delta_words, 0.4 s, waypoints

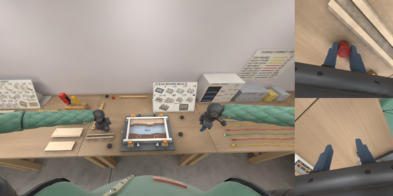R 412 691 360, 0 100 0, -36 0 -93, 51. L -356 808 400, 0 100 0, -85 0 -52, 26. Base. Head 0 46. Camera 831, 0 72 69, 100 0 0

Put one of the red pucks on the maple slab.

R right 0 L right 8 up 19 away 3 cw 1 close 10 B500500500 E500499
